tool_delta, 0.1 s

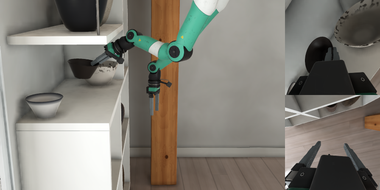R 62 555 1816, 0 100 0, 35 0 94, 80. L -229 264 1630, -79 53 30, 58 51 63, 4. Base. Camera 1312, 0 25 97, 100 0 0

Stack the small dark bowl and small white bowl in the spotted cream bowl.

R500500500500500500500 L547518480507516514496 B500500500
